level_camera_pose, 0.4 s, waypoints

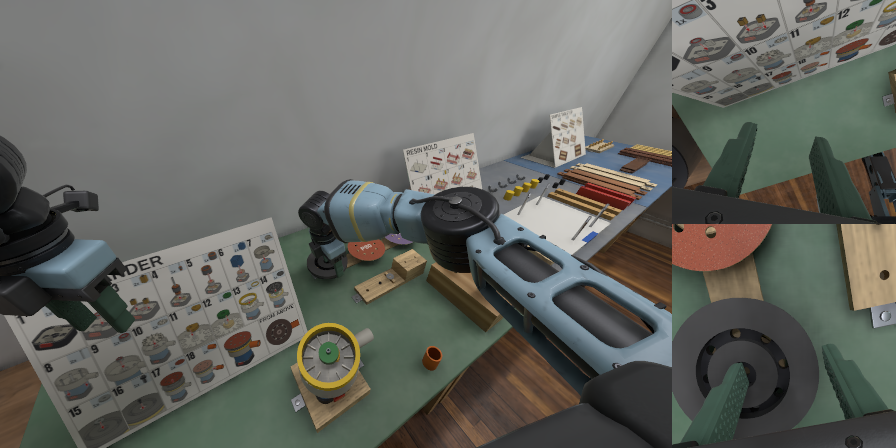R -8 508 487, 16 98 10, 53 0 -85, 62. L -306 287 176, 0 100 -1, 100 0 -5, 44. Base. Head -16 36. Camera 565, 0 59 80, 100 0 0
R498627372516598510553500415062 L423572294500600499600500495044 B500500500 E500500

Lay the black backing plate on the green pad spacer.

R497628371512599508553501415062 L423572294500600500600500495044 E503501
